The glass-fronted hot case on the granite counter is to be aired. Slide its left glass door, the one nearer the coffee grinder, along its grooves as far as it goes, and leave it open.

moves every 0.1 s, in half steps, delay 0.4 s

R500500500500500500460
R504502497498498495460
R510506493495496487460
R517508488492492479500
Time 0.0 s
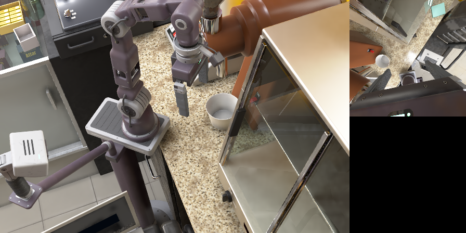C552 R491732442500600500456500410110e446692477

R524510482489488471500
R525512479487488467460
R525512479486488465464
R525510479486486465500
R525510479486486465500
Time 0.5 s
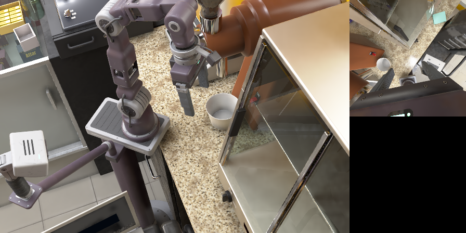C552 R493734440511599496460501408078e443692479

R525510479486488465500
R527508480486488465500
R526508481486486465500
R526508481486486465500
R525508483486488465500
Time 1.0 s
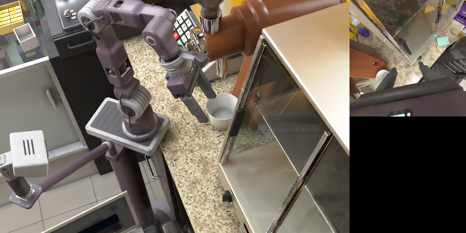C552 R500737434542590488472500404070e430692484

R527508484487488465500
R528508487487488465500
R527506490488488468500
R522504495489490475500
R518504495493492481500
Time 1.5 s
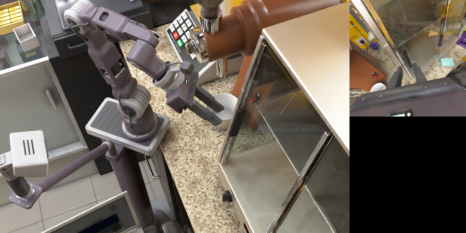C552 R507739430569571485483495402034e421695486

R511502496496496489500
hold
R500500500
hold
hold
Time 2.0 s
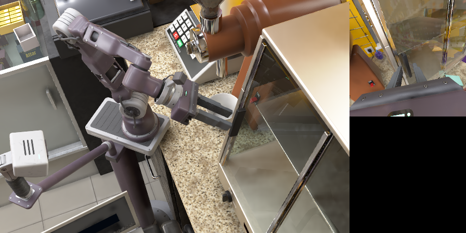C552 R513741427585552487490490401034e413696480

Re507498508
Re520494518
Re530490525
Re534490527
Re533492524
Re534492522
Re534494522
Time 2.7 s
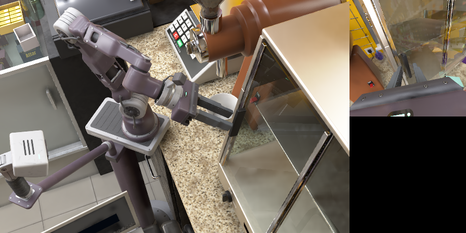C552 R513741427585551486490490401034e415696481

Re533494520
R503500499e531496514
R512502499e522496504
R516502494e516496494
R515502487
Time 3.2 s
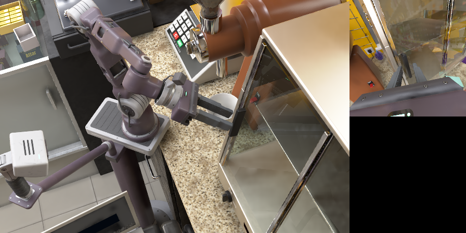C552 R513741427585551486490490401034e423694487

R513500473
R516500452498500499500
R523500431
R529500410
R533500396
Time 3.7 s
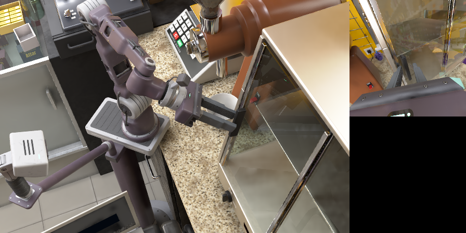C552 R516741426585551486490490401034e430693487

R535500391
R535500391
R534500394
R530500403
R524500421
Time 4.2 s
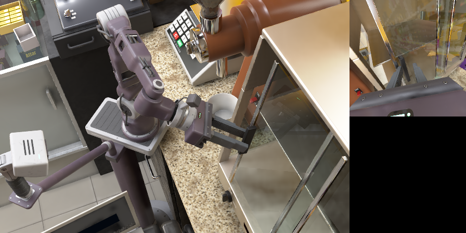C552 R522741408585551487491490401034e446692473

R518500438
R511500457
R507500470
R504500482
R501500487
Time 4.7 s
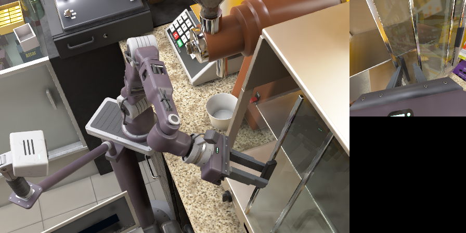C552 R531741384585551488492490401034e463699452

hold
R502500490
hold
hold
R479494493
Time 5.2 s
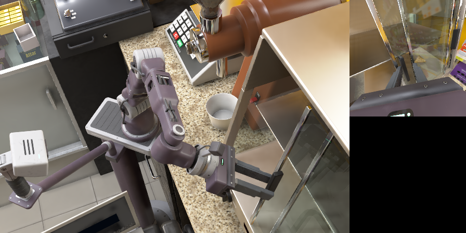C552 R532741378585551488492490401036e465702446

R452486495500506500540
R417476492500504500540
R403472495500502500540
R410474493500502500540
R427480495500500500540
R459488498500500500536
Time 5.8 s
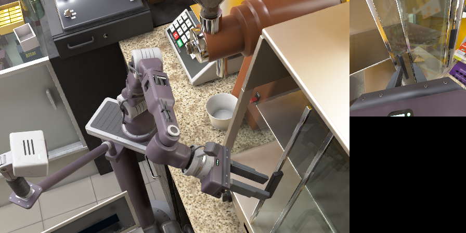C552 R528740377585551487491490401034e463701446

hold
hold
hold
hold
R500500500
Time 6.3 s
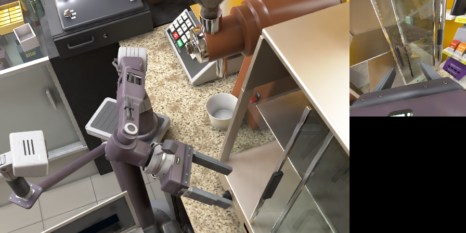C552 R508734375585551486490489401101e455699446

hold
hold
hold
hold
hold
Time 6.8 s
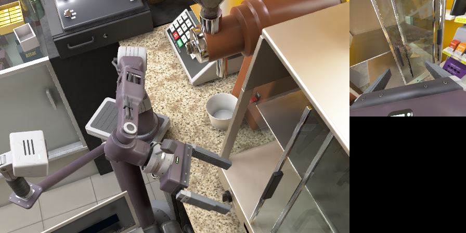C552 R508734375585551486490490401110e455699446

hold
hold
hold
hold
hold
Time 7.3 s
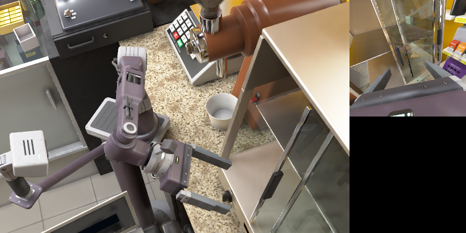C552 R508734375585551486490490401110e455700446

done
